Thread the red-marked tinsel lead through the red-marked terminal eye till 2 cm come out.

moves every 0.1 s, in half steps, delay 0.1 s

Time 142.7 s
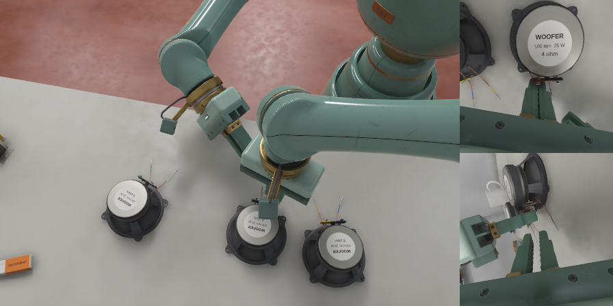C561 R510647327558541430468591527011e516610425 L515654312497600493415501552000e587581307

hold
hold
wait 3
L503500501
L504500503
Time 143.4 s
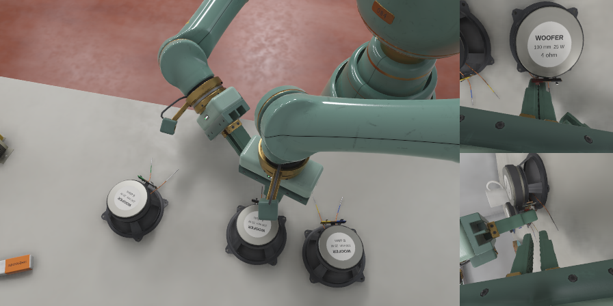C561 R510647327558541430468591527011e516610425 L515654312497600493414501550000e586581307

L502498504
hold
L502498504
hold
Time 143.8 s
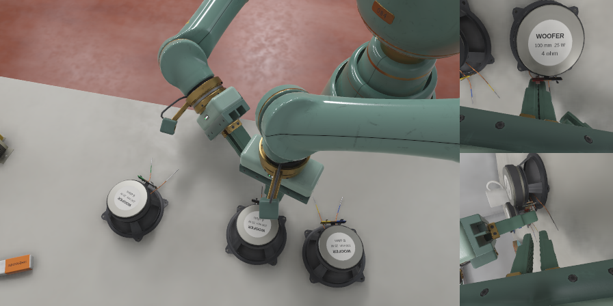C561 R510647327558541430468591527011e516610425 L515654313497600493414501550000e587581307

hold
L502498504
hold
hold
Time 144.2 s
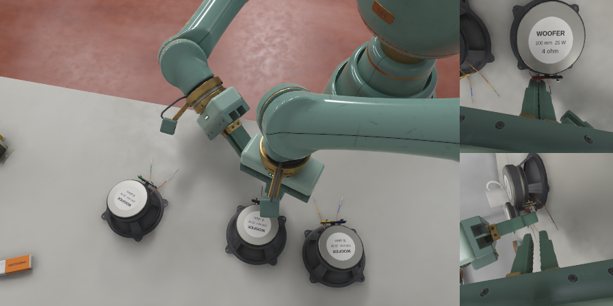C561 R510647327558541430468591527011e516610425 L516654313497600493414501550000e587581307

L503498501
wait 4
L501500502
hold
L502498504
